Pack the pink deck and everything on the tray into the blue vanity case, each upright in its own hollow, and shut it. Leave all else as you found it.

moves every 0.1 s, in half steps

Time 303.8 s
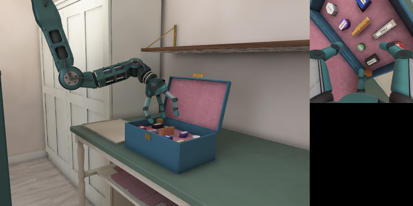C509 R511552490530594484420534549102t500441652i551529653m448530652e419514484

R507474504503498500500t500504500i498499500m503498500
R515446505t500509500i493496500m508496500
R523422504502498501500t500512500i490494500m511494500
R529408506502496504500t500510500i490494500m511494500
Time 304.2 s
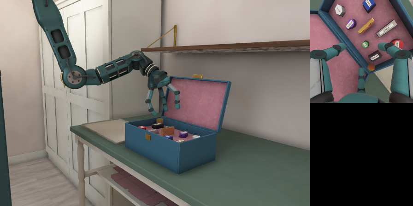C509 R513544490530594486419533549092t500446652i548527653m453527652e424513486

R532396509505496504500t500511500i490494500m511494500
R532394509506496505500t500511500i490494500m510494500
R533392507506494505500t500502500i497498500m503499500
R538394508506492505500t500505499i492495498m507496499
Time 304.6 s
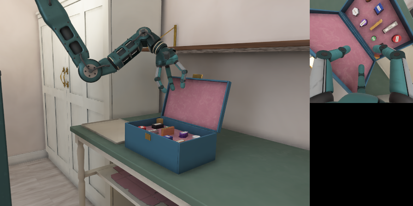C509 R521519492527596491416528547064t500460652i535520653m465520652e439506489

R549404513512490508500t500503500i497498500m503498500
R565418516516486509500i496498499
R584442519519482511500t500506499i493496499m506496499
R592464521519480511500t500501500i499499500m501500500
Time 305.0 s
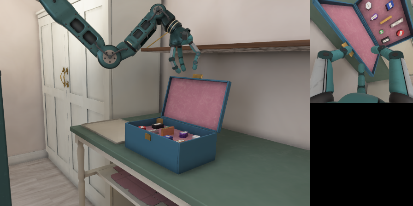C509 R532502496522597501411520541057t500463652i532518652m468518652e458491490

R584480519518486507500
R565490516513492503500i503502501
R535496511
R510500503501498498500
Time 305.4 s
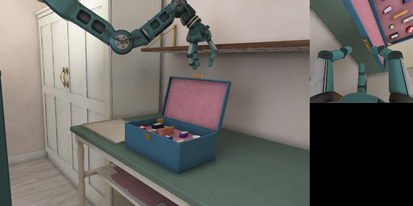C509 R549498500515598514407510534055t500464652i531518652m469518652e468479488

R499502502
hold
hold
hold
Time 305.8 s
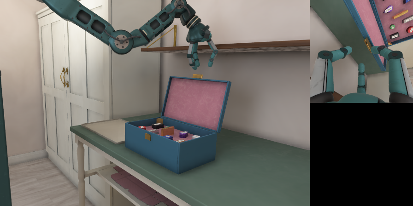C509 R548498500516598514406510534055t500464652i531518652m469518652e468479488

hold
R500500500
hold
hold
R497516497
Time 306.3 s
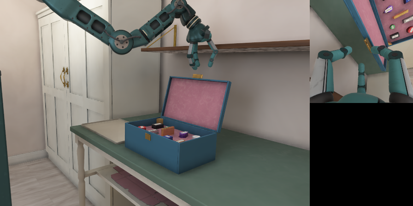C509 R548498500516598514407511534055t500464652i531518652m469518652e468479488

R494534495
R491550492
R488556490500502500500
R483550483501504498500
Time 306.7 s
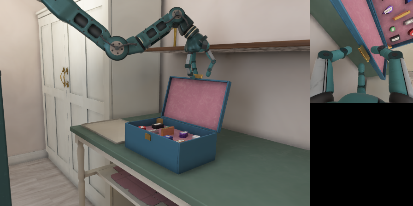C509 R546509498516598514407510535055t500464652i531518652m469518652e464485487

R474536475503504497500
R460512466506506492500
R450492454508508491500
R442490448508510491500
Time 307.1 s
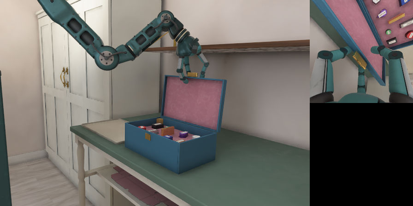C509 R538511490523596517409514540056t500464652i531518652m469518652e456495483

R442490448508510491500
R443496449508510491500
R443502449509510489500
R445514451508510488500
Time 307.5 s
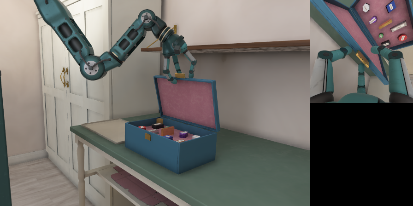C509 R527510480531593521414519547056t500464652i531518652m469518652e444504476

R446524452509510487500
R448532453509510487500
R450538454509510487500
R453542460507510485500
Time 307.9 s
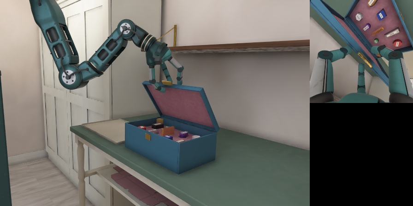C509 R515517469544587524421525555056t500464652i531518652m469518652e427512472

R456548462507510485500
R459554465507510485500
R462558468506510487500
R465560470505508488500
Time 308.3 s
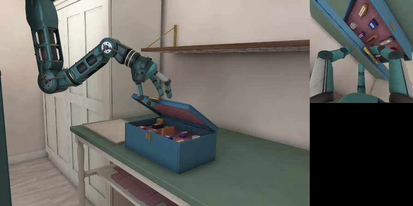C509 R506529462554580525428530562056t500464652i532518653m469518652e407517474

R466560471505508488500
R470564474505510491500
R474566478502510494500
R483562486500506497500
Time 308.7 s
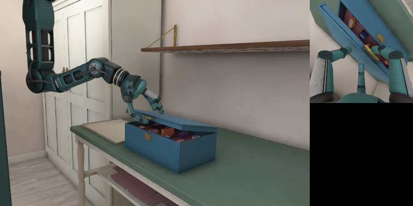C509 R500543456561576523434532568056t500464652i532518653m469518652e394517478

R489556491
R495546496501502498500
R497538497
R495528496
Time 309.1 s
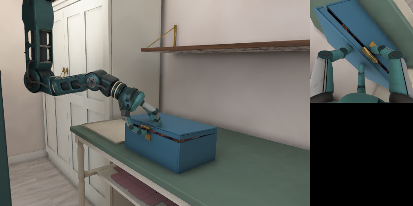C509 R500551455562575523435533569056t500464652i532518653m468518652e391517479

R492522494
R491524495
R493526499
Rt500503500i496498499m504498500
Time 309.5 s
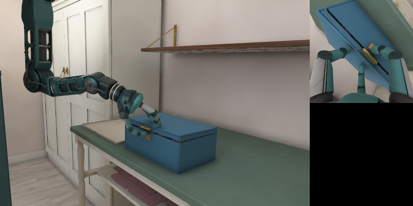C509 R499552455564573523436534569059t500463652i532518653m466520652e391517479

R494522500t500506499i492495498m508495499
R493514499t500508498i490494497m511494497
R488506495i493496498m511494498
R478498486t500506499i498499500m509495498
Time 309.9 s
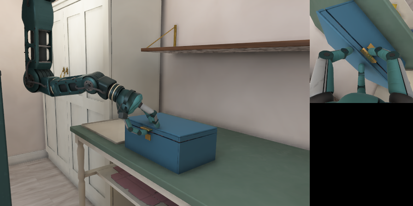C509 R498552454563574523435533569048t500467651i524514651m469518651e390517479

R470486477t500503500m505497500
R468472476t500498501i503502501m502499500
R474462478t500494502i508504502m495503502
R483476489t500494501
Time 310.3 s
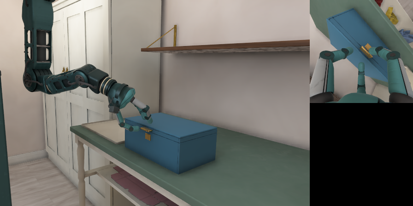C509 R492547449562575523435532569049t500466652i528516652m472516652e388516482

R495492496
Rm498501500
hold
R500496500t500498500i502501500m498501500
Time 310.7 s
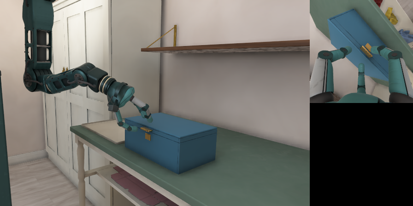C509 R492546449561576523435532569056t500463652i531518653m469518653e388516482

R500480500496500505500t500492500i507504500m493504500
R498462499492500506500t500487500i512507500m488507500
R497446497491500511500t500483500i515509500m485509500
R497436497488500514500t500482500i516509500m484509500
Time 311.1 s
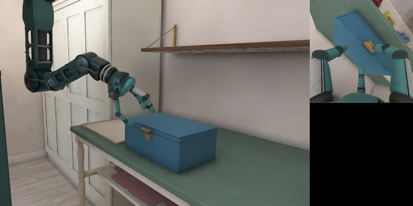C509 R491537448557580518433532567085t500449653i543525653m457525653e390517480

R497428497486500517500t500482500i516510500m484510500
R497426497486500517500t500485500i514508500m486508500
R500430497487500515500
R498442499490500515500i505503499
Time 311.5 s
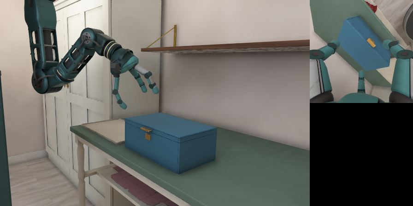C509 R490522447547588509429531564119t500431653i559534653m441534653e400517475

R498454499492498512500
R498466499494498508500
R498480499
hold
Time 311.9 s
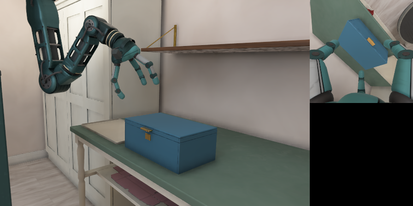C509 R490516447543590506428530562121t500431653i560535652m441534653e409516472

hold
hold
hold
hold
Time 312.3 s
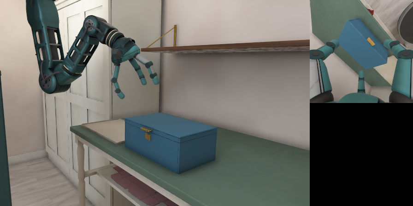C509 R490516447543590507427530562121t500431653i560535652m441534653e409516472

hold
hold
hold
hold
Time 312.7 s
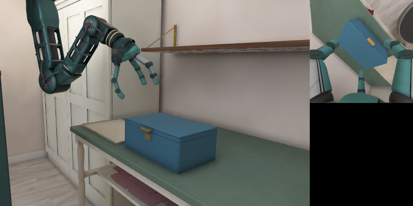C509 R490516447543590507427530562121t500431653i560535652m441534653e409516472

done
